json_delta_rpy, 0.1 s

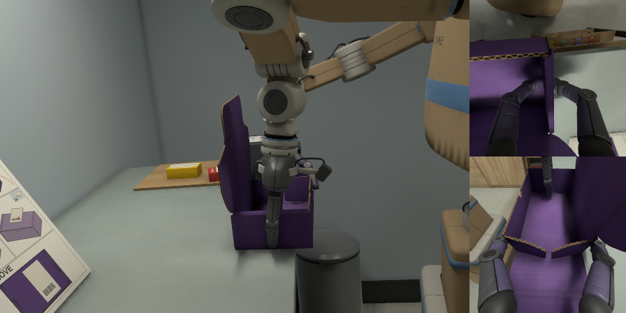R 405 -74 44, -16 83 -53, 99 17 -3, 126, tips 0 -70 146, 0 76 145. L 375 128 20, 14 8 -99, -14 99 6, 5, tips 0 10 143, 0 -12 144. Base. Camera 175 809 344, 34 -91 -24, -94 -32 -11

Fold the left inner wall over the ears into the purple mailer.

{"right": {"grip": 0.91}, "left": {"position": {"x": -0.1, "y": 0.8, "z": 0.0}, "rotation": {"roll": -2.4, "pitch": -0.2, "yaw": 0.0}, "grip": 0.00}}
